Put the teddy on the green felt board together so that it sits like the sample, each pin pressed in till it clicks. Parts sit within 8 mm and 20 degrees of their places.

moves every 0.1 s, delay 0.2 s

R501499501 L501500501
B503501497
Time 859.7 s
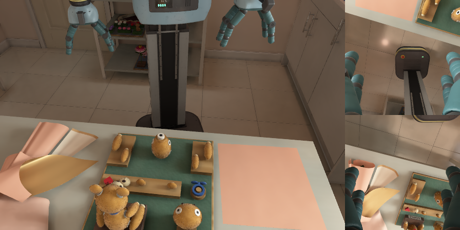C541 R435597443500600500599500515112t519434631i519566631m481566631r481434631e379556493 L549577418500600500401500485111t519566631i519434631m481434631r481566631e588536482

B512502490
B523503480
R501501498 L501501498 B534504470
B543506463
B549506458
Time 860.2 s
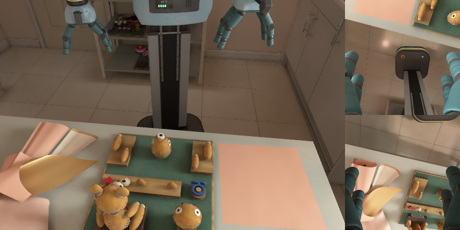C541 R433596440500600500599500511112t519434631i519566631m481566631r481434631e379556492 L546577410500600500401500489111t519566631i519434631m481434631r481566631e587536475

B551506455
B550506456
B547506459
B540505464
B531504472
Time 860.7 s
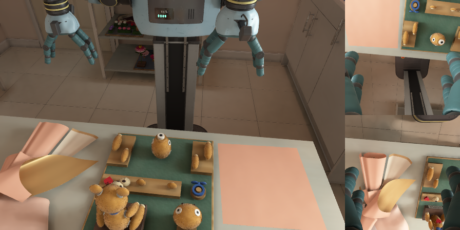C541 R424597425500600500600500495112t519434631i519566631m481566631r481434631e379556486 L531578378500600500400500504111t519566631i519434631m481434631r481566631e582536438

B521503482
B510501492
hold
hold
hold
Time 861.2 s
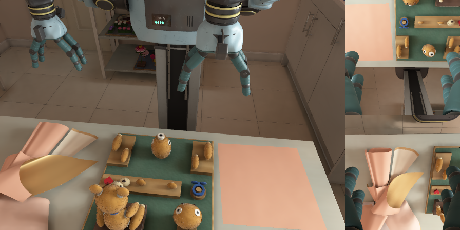C541 R418597419500600500599500488112t519434631i519566631m481566631r481434631e378556483 L522578364500600500401500512111t519566631i519434631m481434631r481566631e577536417

hold
hold
hold
hold
hold
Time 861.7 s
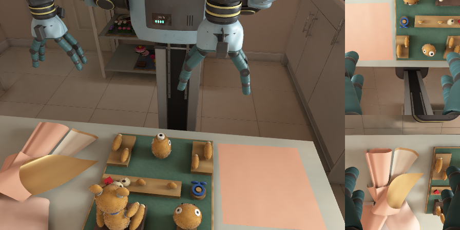C541 R418597419500600500599500488112t519434631i519566631m481566631r481434631e378556483 L522578365500600500401500512111t519566631i519434631m481434631r481566631e576536417

R505504499500489500500t500511500i500490500m500490500r500510500 L496510508501490501500t500489500i500511500m500511500r500489500
R508510496500478500500t500512500i500488500m500488500r500512500 L489521513502479502500t500488500i500512500m500512500r500488500
R512516493500465500500t500511500i500489500m500489500r500511500 L482534519504467503500t500489500i500511500m500511500r500489500
R515519493500457500500t500510499i500490499m500490499r500510499 L478540524505460504500t500489499i500511499m500511499r500489499
R517521492500452500500t500511500i500489500m500489500r500511500 L476545527506455505500t500489500i500511500m500511500r500489500
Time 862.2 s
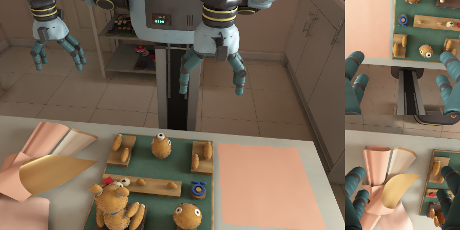C541 R419598419500600500600500497100t519442632i519559632m481559632r481441632e378556482 L520580366500600501400500504100t519558632i519441632m481441632r481559632e577537417

R518522492499451500500t500511500i500489500m500489500r500511500 L475546529506453505500t500488500i500511500m500511500r500489500
R518522492499450499500t500512500i500489500m500489500r500512500 L475547530506452505500t500489500i500512500m500512500r500488500e503506498
R518522492499450499500t500512500i500489500m500489500r500511500 L475547530506452505500t500495500i500510500m500510500r500490500
R517522491500449499500t500511500i500489500m500489500r500511500 L475547530506452505500t500496500i500504500m500504500r500496500
R518522491500449500500t500512500i500489500m500489500r500511500 L475548529506452505500i500501500m500501500r500499500
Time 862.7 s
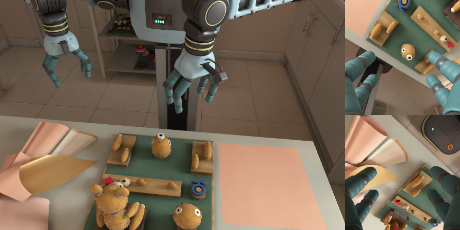C541 R425606415500600500584500555070t519458631i519544631m481544631r481456631e379554476 L511597375492600505414496448069t519542631i519456631m481456631r481544631e579540415

R519521490500449500500t500511500i500488500m500488500r500512500 L476550528505454505500t500494499i500507499m500507499r500493499
R520520490499450500500t500505500i500489500m500489500r500511500 L477553526505457504500t500499500i500501500m500501500r500499500
R521520489499450499500t500504500i500494500m500494500r500506500 L481556523504464504500t500495499i500508499m500508499r500492499
R521519489499450499500i500498499m500498499r500502499e511496475 L486558518504471503500t500502500i500499500m500499500r500501500e483512492
R522519488499449499500t500506499i500494498m500494498r500506498 L491554513502481502500
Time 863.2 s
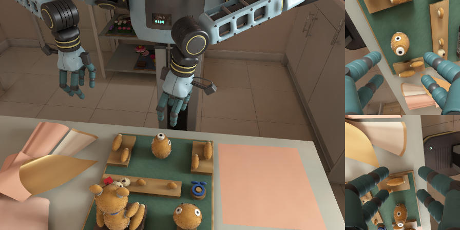C541 R432616411500600501524499597036t519474631i519527632m481527632r481473632e382553468 L499618387483598504466498406055t519536631i519464631m481464631r481536631e577542414

R523518488499449500500t500501500i500498500m500498500r500502500 L495546508501489502500
R524517488499449500500 L499531504500495501500
R525517488500450500500
R525517487500450499500e516502472 L501506501
R525517487500450499500e518501472
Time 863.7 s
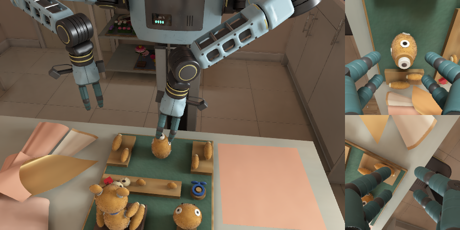C541 R440622406500600501463499593030t519478631i519523631m481523631r481477631e386552458 L496636391480598502487500401057t519537631i519464631m481464631r481536631e571546411

R525518487499449499500
R525522487499450499500
R523533488499454499500
R520544490499460499500
R515549493499471500500
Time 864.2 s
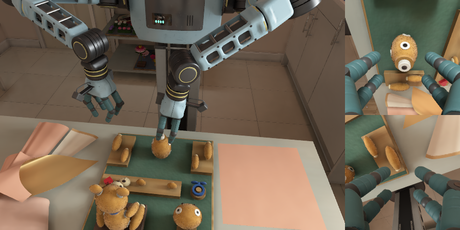C541 R450631400500600501410499543031t519477631i519524631m481524631r481476631e393553447 L496638391480598502488500401057t519537631i519464631m481464631r481536631e571547411

R509546497499482500500
R505532499
hold
hold
R500502501
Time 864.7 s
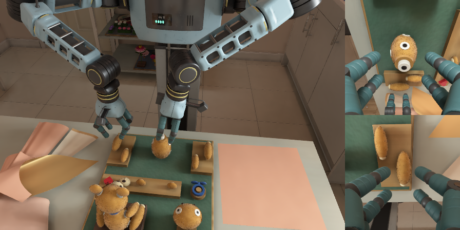C541 R455647398500600501401500512031t519477631i519524631m481524631r481476631e399560439 L496638391480598502488500401057t519537631i519464631m481464631r481536631e571547411

hold
R500500501
hold
hold
R501499502 L501499502
R501498502
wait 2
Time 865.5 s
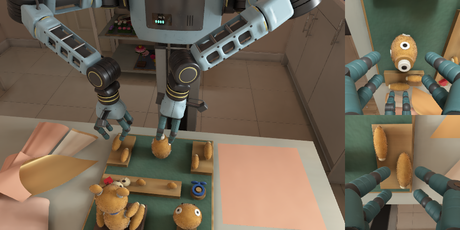C541 R455648398500600500401500512031t519477631i519524631m481524631r481476631e399561439 L496638391480598502488500401057t519537631i519464631m481464631r481536631e571547411

hold
hold
R499513499e504503496 L497513501
R497525497 L494526501
R497531497 L491538500
R498528498 L490542500
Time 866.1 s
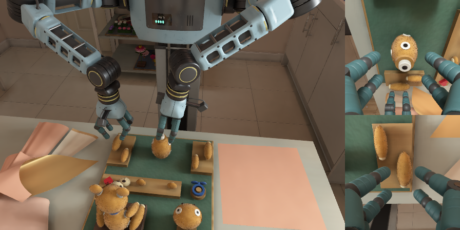C541 R455648398500600500401500512031t519477631i519524631m481524631r481476631e399561439 L496638391480598502488500401057t519537631i519464631m481464631r481536631e571547411

R500519501 L491538500
L494530501
R501503502 L496518502
L499509502
hold
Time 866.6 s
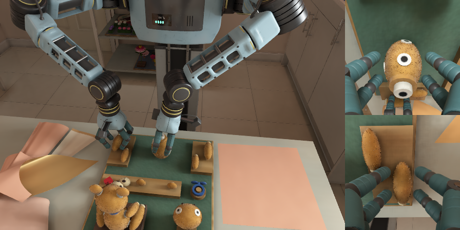C541 R454658397500600500401500512031t519477631i519524631m481524631r481476631e401565437 L492653391480598503488500401057t519537631i519464631m481464631r481536631e564556408

hold
hold
hold
Rt500506500i500494500m500494500r500506500 Lt500488500i500512500m500512500r500488500
hold
Ri500494500m500494500r500506500 Lt500488500i500512500m500512500r500488500
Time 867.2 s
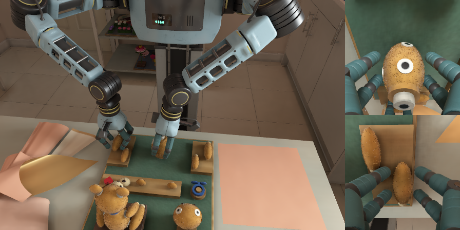C541 R454658397500600500401500512031t519477631i519524631m481524631r481476631e401565437 L492655391480598502488500401057t519537631i519464631m481464631r481536631e563557408

Rt500506500i500494500m500494500r500506500 Lt500498500i500502500m500502500r500498500
Rt500506500i500494500m500494500r500506500 Lt500492498i500515496m500514496r500485496
Rt500506500i500494500m500499500r500501500 Lt500483494i500529489m500528489r500471489
Rt500505497i500491496m500490496r500509496 Lt500476490i500538482m500537482r500462482
Rt500514493i500477489m500476489r500524489 Lm500535484
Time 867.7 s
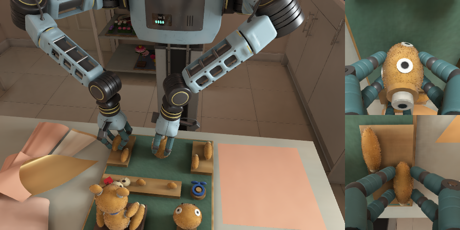C541 R454658397500600500401500512016t519485632i519517632m481518632r481483632e401565437 L492655391480598502488500401036t519526631i519473631m481474631r481527631e563557408

Rt500522487i500465478m500464479r500535479 Lt500479492m500534484
Rt500524487i500464477m500463477r500537477
R501496501t500522488 L500495501
R501490501 L500487501
R500483501 L501480503501500504500
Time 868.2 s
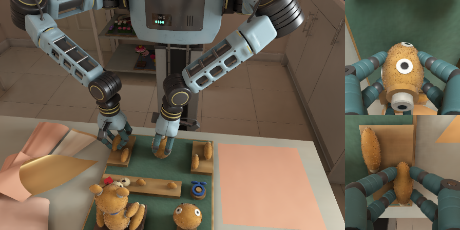C541 R454658397500600500401500512012t519487630i519515631m481516631r481485631e401565437 L492655391480598502488500401033t520524629i519474631m481476630r481526630e563557408

R500479501 L503478507502500511500
R501476501500500497500 L506480511502500519500
R503472503501499491500 L508484513503500526500
R505470506502499481500 L509487516504500530500
R506471509503498469500 L508489517504500532500
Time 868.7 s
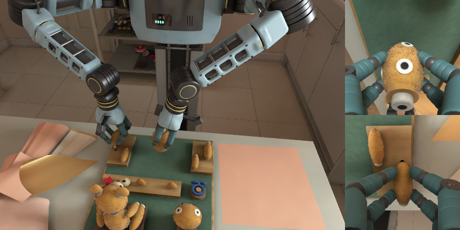C541 R454652397501600500401501512012t519487630i519515631m481516631r481485631e400563438 L492648393468595504488500401033t520524629i519474631m481476630r481526630e570555409

R507473512504497459500 L508490518504500533500
R507473513504497452500 L507490517504500533500
R512474513504498449500 L508491516504499531500
R521474512504498449500e483528531 L508493513503499528500
R529478510503499453500e493526516 L507495510502499521500
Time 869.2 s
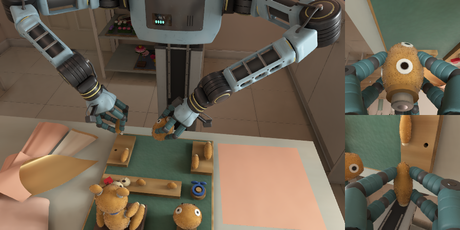C541 R458641401545589506411544510012t519487630i519515631m481516631r481485631e388567452 L494644399432573509488500401033t520524629i519474631m481476630r481526630e594567415

R536483507502499461500
R532489505502500472500 L503499503
R522494503 L501499502500500503500
hold
hold
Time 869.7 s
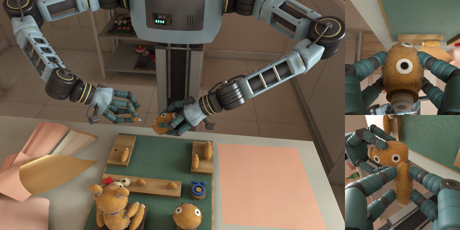C541 R470633405584554511445583511012t519487630i519515631m481516631r481485631e384576459 L496642402417556509489500401033t520524629i519474631m481476630r481526630e606581424

hold
Rt499521490m500463477
hold
R503501502499500500500
R509504503497500500500
R514506503
R516508503
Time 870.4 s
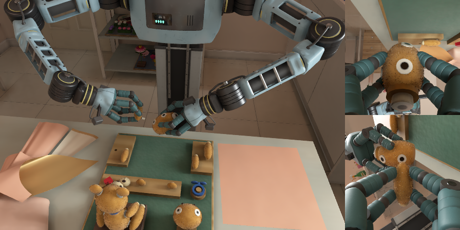C541 R472633405586550511449585512012t518487630i519515631m481516631r481485631e384578458 L496642402417555509489499401033t520524629i519474631m481476630r481526630e606581424

R516508503
R514507502
R513507503 Lt499480493i501537482m501534484r501464483
R511506502 Li501537482m501534484r501464483
R509505502 Li501537482m501534484r501464483
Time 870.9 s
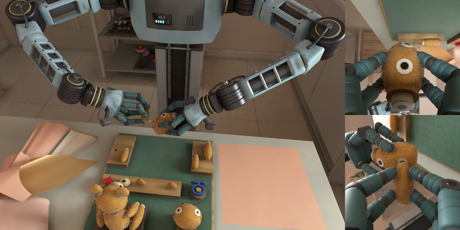C541 R477636406586550510449585509012t518487630i519515631m481516631r481485631e386579456 L496642402417555509489499401033t520524629i519474631m481476630r481526630e606581424

Li501536482m501534484r501464483
Lt499480493i501536482m501534484r501464483
Li501536482m501534484r501464483
Li501536482m501534484r501464483
Li501536482m502534484r501464483
